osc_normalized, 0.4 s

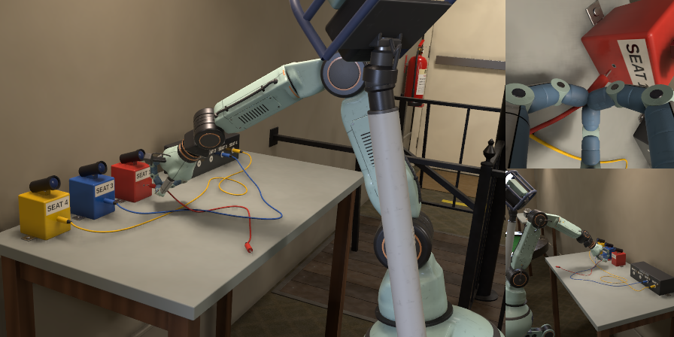R 617 25 868, 67 -14 -73, 33 -82 46, 3, tips 0 -10 133, 5 3 130, -10 7 133. Base. Camera -238 1186 1336, 43 -86 -27, -88 -46 5

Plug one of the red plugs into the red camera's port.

[0.075, -0.032, -0.043, 0.000, 0.000, 0.000, 1.00, 0.000, 0.000, 0.000, 0.000, 0.000, 0.000, 0.000, 0.000, 0.000, 0.000, 0.000, 0.000]
